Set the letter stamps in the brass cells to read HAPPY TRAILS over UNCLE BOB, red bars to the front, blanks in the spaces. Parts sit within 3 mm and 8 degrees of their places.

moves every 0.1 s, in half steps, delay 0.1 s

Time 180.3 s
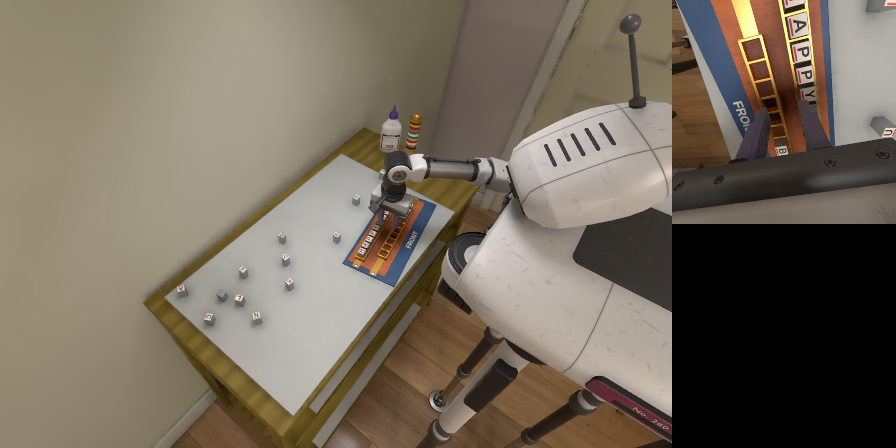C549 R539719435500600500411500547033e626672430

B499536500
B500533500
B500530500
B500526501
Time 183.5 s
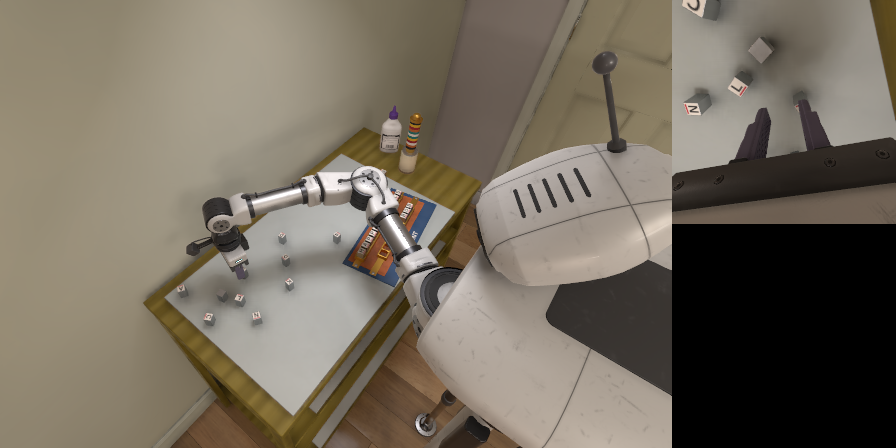C549 R429720394501600500446500584033e515664418

R380504474501518501500
R384508475500518503500e399512421
R399512480500516503500e414512422
R417514484501512501500e430516425
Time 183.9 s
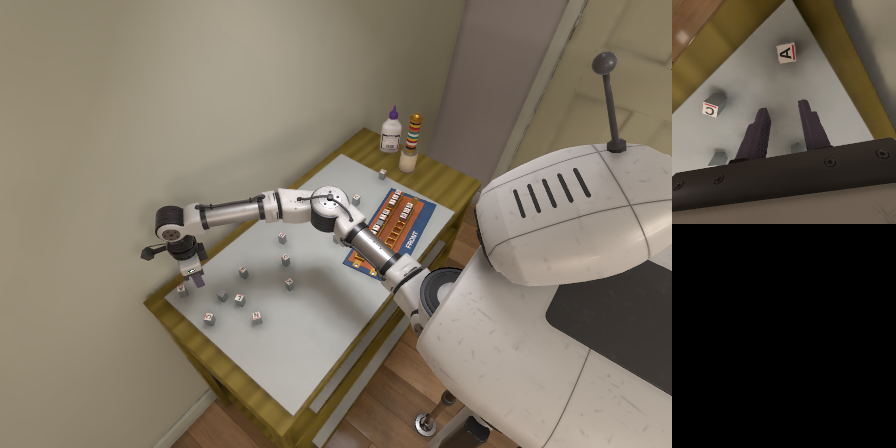C549 R406721389501600500456501590033e497667406

R444518490501508501500e452516446
R466516496
R485510502500502503500
hold
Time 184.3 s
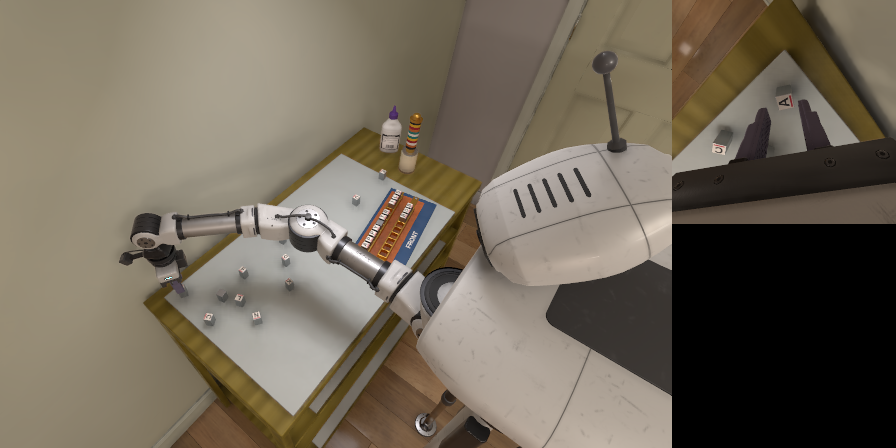C549 R396725387500600500461500592033e485670393

R500500503500500500500
hold
hold
R501512501
